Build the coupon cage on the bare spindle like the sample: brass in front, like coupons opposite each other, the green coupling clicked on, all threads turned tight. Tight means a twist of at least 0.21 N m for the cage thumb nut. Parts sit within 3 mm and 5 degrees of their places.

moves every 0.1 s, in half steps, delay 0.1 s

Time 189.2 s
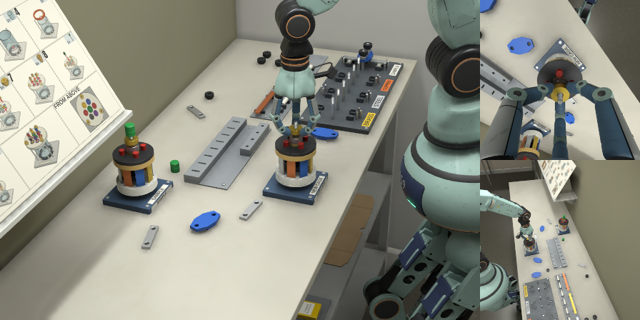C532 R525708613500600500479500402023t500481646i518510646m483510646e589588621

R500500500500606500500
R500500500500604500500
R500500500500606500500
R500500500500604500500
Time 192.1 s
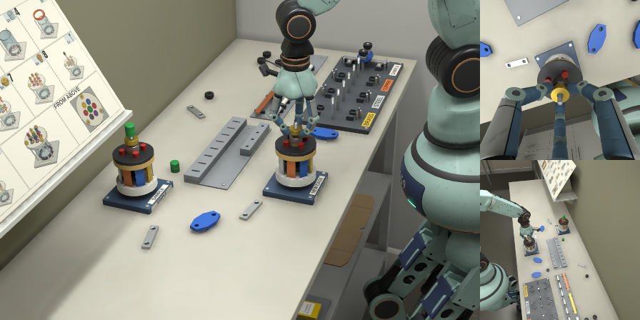C532 R525708613500600500596500528027t500479646i519511646m481511647e589588621

Ri501500500
Rt500499500m499501500
R500500500500492500500t500499500i501500500
R500500500500456500500t500498500i501501500m499501500
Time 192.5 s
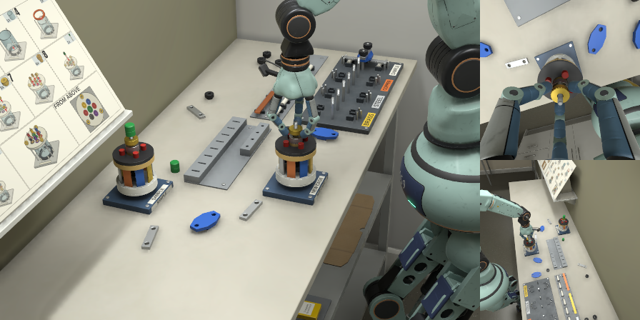C532 R525708613500600500596500529032t500476646i521512646m479512646e589589621

R500500500500418500500
R500500500500398500500
R500500500500394500500
R500500500500392500500
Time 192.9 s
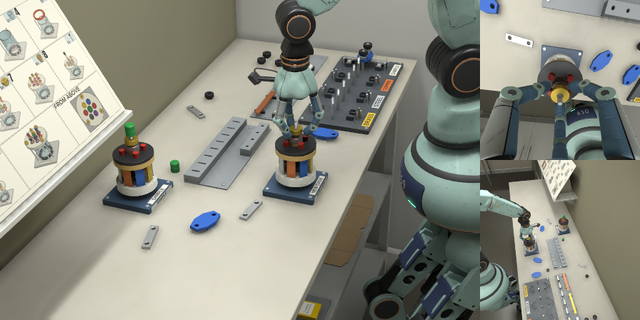C532 R525708613500600500563500578034t500475646i522512646m478512647e589589621

R500500500500394500500
R500500500500394500500
R500500500500396500500
R500500500500394500500
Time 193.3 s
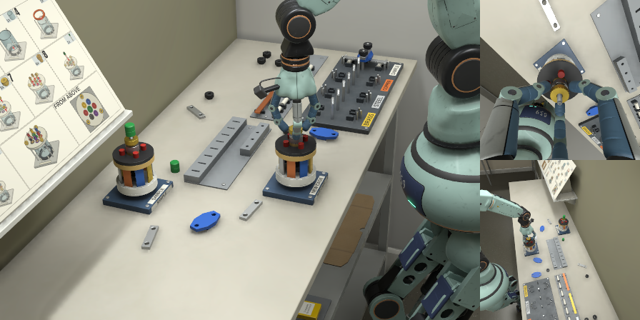C532 R525708613500600500488500599034t500475646i522512646m478512647e589588621

R500500500499394498500
R500500500499394498500
R500500500500396500500
R500500500500396500500
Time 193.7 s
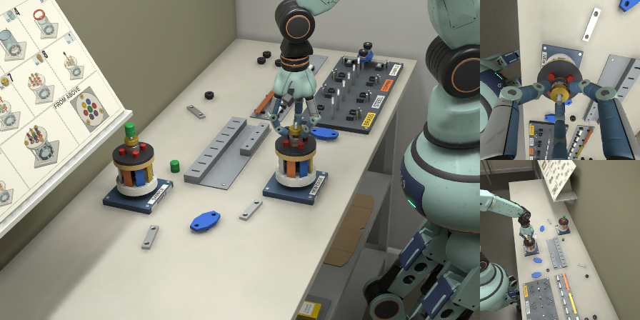C532 R525708613500600500421500561034t500475646i522512646m478512647e589589621

R500500500500394500500
R500500500500392500500
R500500500500394500500
R500500500500394500500
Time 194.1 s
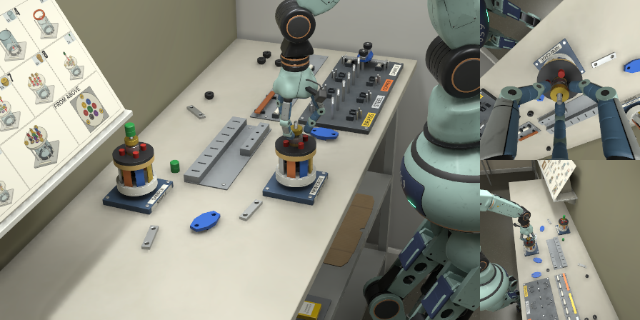C532 R525708613500600500401500486034t500475646i522512646m478512647e589589621

R500500500500394500500
R500500500500394500500
R500500500500396500500
R500500500500394500500
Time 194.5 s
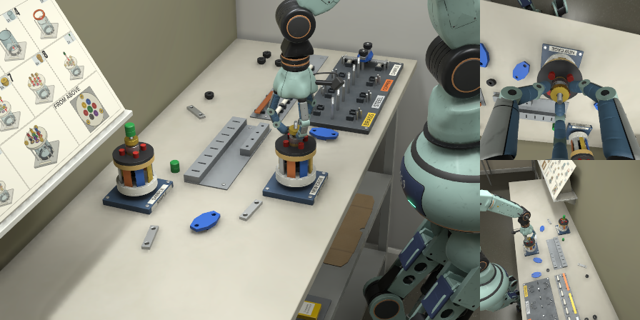C532 R525708613500600500441500419034t500475646i522512646m478512647e589588621

R500500500500394500500
R500500500500394500500
R500500500500396500500
R500500500500394500500
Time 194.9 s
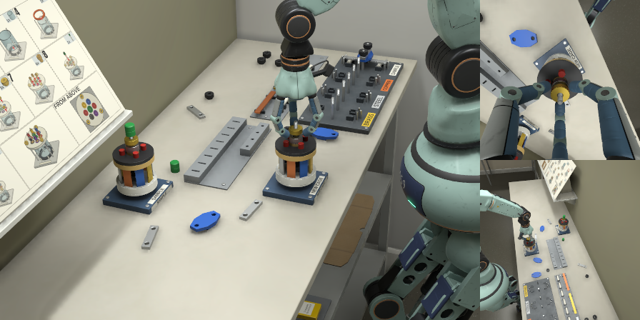C532 R525708613500600500516500401034t500475646i522512646m478512647e589589621

R500500500500396500500
R500500500500394500500
R500500500500394500500t500504500i497498500m504498500
R500500500500394500500
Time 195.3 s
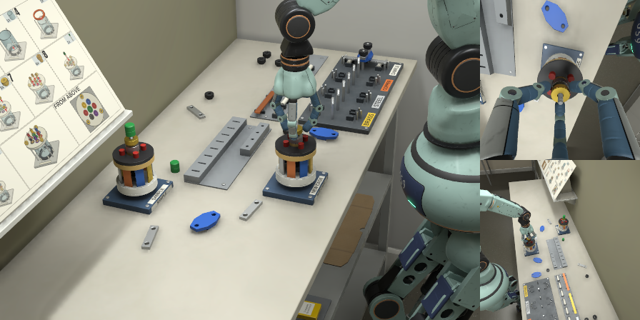C532 R525708613500600500582500442034t500475646i522512646m478512647e589589621

R500500500500402500500i497498501m504498500
R500500500500440500500t500504500i496498500m504498500
R500500500500478500500i496498500m504497500
Rt500499500i498499499m502499499
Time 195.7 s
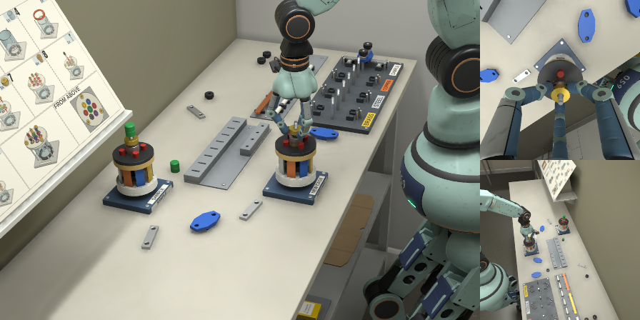C532 R525708613500600500600500495026t500479646i518511647m482510647e589589621

Rt500504498i493495496m508496496
R500502500500508500500t500509496i487492493m514493493
R500502500500544500500t500513494i484490491m517492490
R500500500500584500500i484491492m517492491
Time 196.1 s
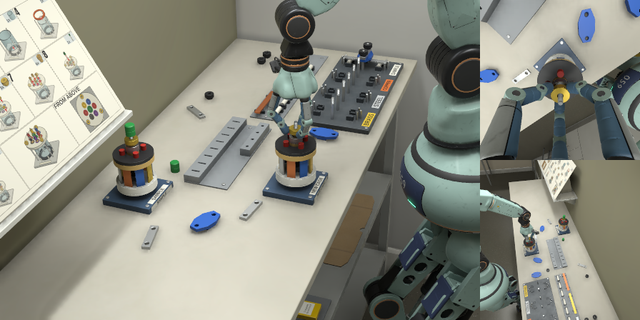C532 R525709613500600500599500489024t500480646i518509646m483509646e589589621

R501500502500602500500t500511495m515491492
R501500502500604500500
R500500500500604500500
R500500500500606500500i484493492
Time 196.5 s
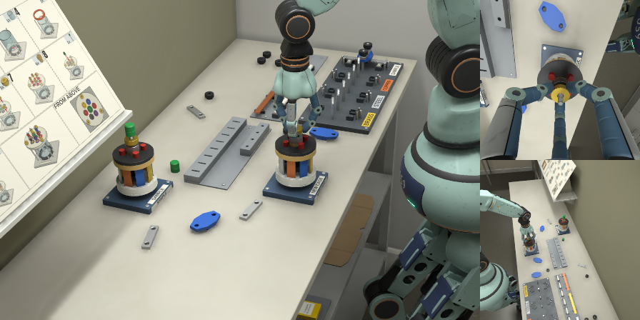C532 R525709613500600500565500424023t500480646i518509646m483509646e589589621

R500500500500606500500
R500500500502606499500
R500500500502606499500
R500500500500604500500
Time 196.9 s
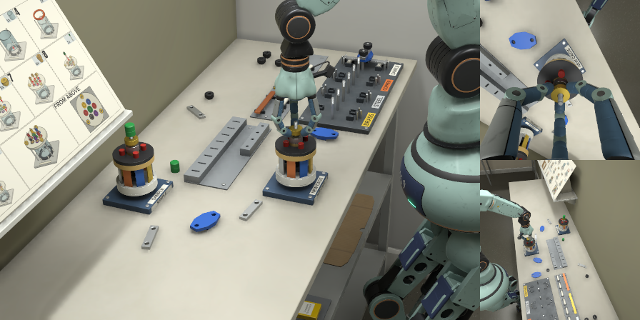C532 R525709613500600500492500400023t500480646i518509646m483509646e589589621

R500500500500606500500
R500500500500606500500
R500500500500606500500
R500500500500606500500
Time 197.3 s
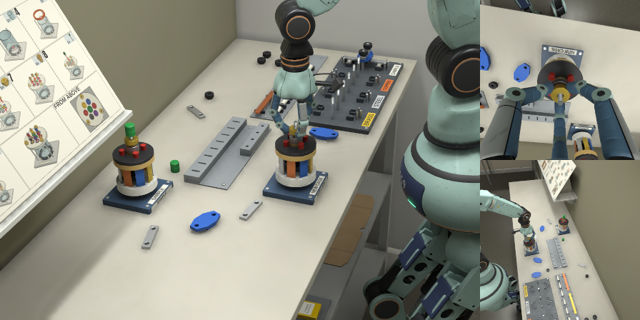C532 R525709613500600500423500436023t500480646i518509646m483509646e589589621

R497500499500606500500
R497500499500606500500
R498500501501608502500
R498500501501608502500
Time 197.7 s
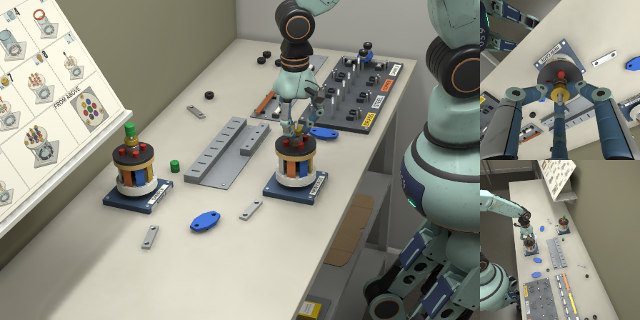C532 R525709613500600500400500510023t500480646i517509646m483509646e589589621

R497500499500606500500
R497500499500606500500
R498500501500604500500
R498500501500604500500
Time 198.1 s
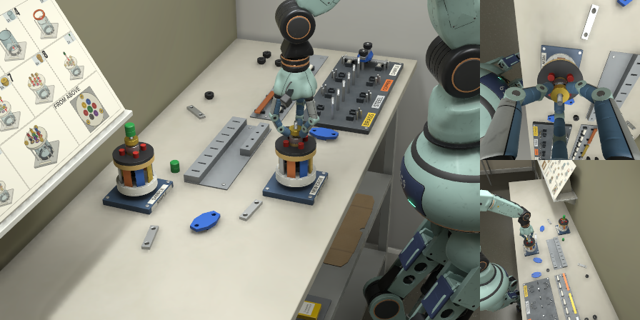C532 R525709613500600500438500578023t500480646i517509646m483508646e589589621

R498500501500606500500
R498500501501606502500
R498500501501606502500
R498500501500606500500
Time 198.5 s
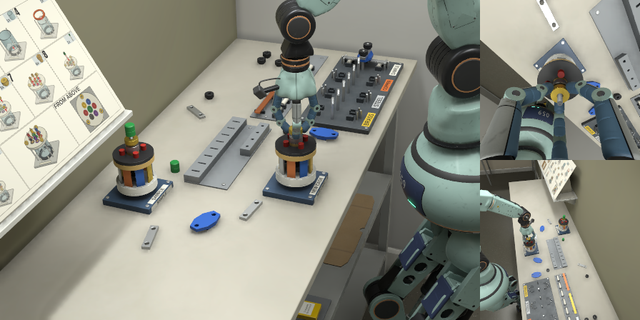C532 R525709613500600500513500599023t500480646i517509646m483508646e589589621

R498500501500604500500
R498500501500606500500
R498500501500606500500
R498500501500598500500
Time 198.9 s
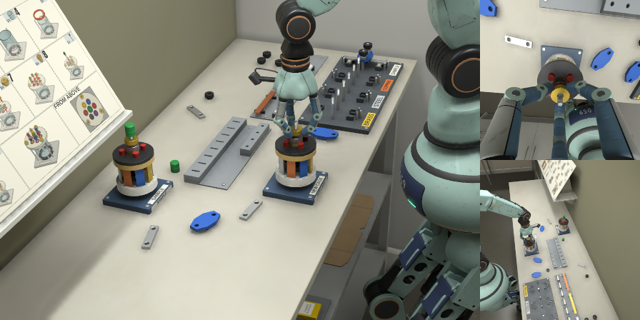C532 R525709613500600500579500561023t500480646i517509646m483509646e589589621

R498500501502562499500
R498500501502524499500
Rm516493492
hold
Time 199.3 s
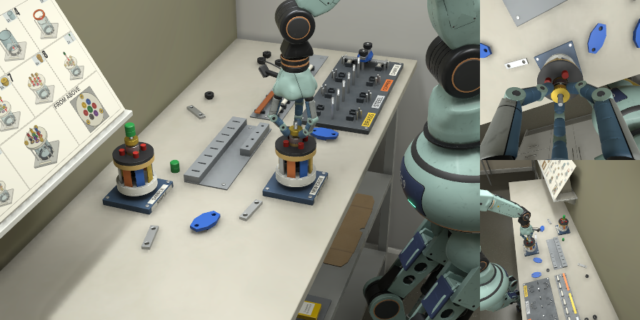C532 R525709613500600500596500527023t500480646i517510646m483509646e589589620

Rt500509496i488494495m513494494
Rt500503499i496498498m504498498
Rt500499500i501500500m499500500
R501500502t500497500i503501500m497501500
Rt500497500
R500500500t500498500i502501500
hold
Rm499501500
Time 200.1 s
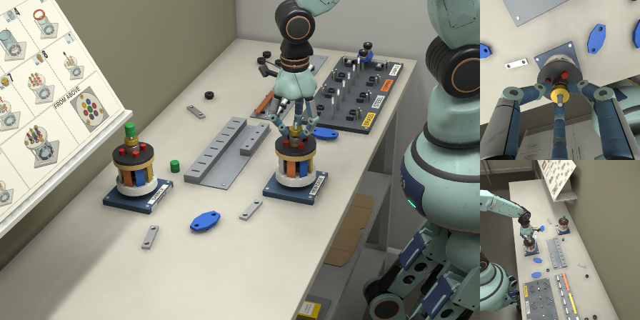C532 R525709613500600500596500527030t500477646i520511646m480511646e589589621

R500500500500492500500t500499500i501501500m499502500
R500500500500456500500m499502500
R500500500500416500500t500499501i501501500
R500500500498400501500t500499501
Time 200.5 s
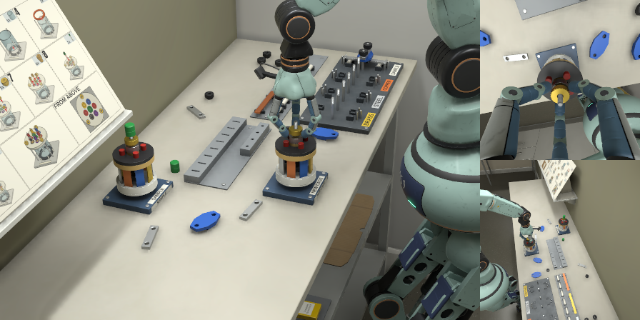C532 R525709613500600500587500548033t500476646i521512646m479512646e589589621

R500500500498396501500
R500500500500394500500
R500500500500392500500
R500500500500392500500
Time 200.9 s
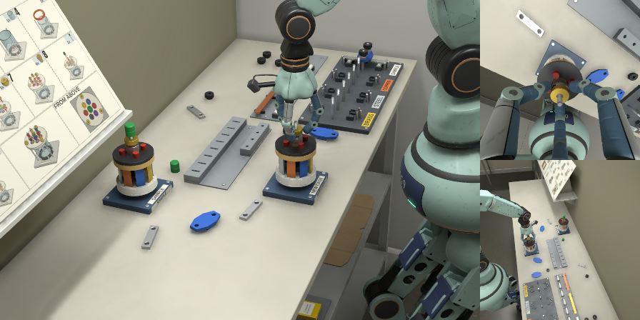C532 R525709613500600500528500596034t500475647i522513646m478513646e589589621

R500500500500394500500
R500500500500396500500
R500500500500396500500
R500500500500394500500
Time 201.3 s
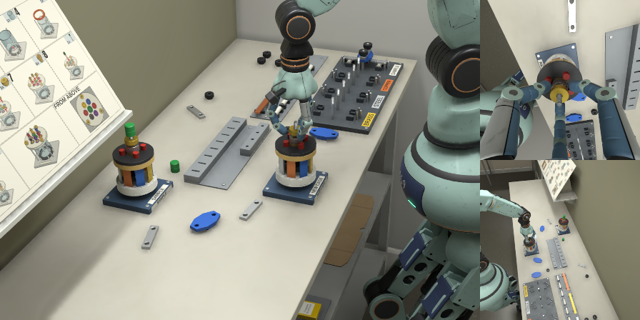C532 R525709613500600500451500587034t500475647i522513646m478513646e589589621

R500500500500394500500
R500500500500396500500
R500500500500396500500
R500500500500394500500
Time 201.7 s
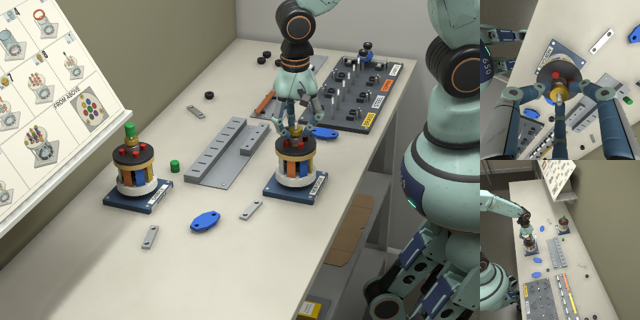C532 R525709613500600500403500526034t500475647i522513646m478513646e589589621

R500500500500394500500
R500500500500394500500
R500500500500394500500
R500500500500396500500
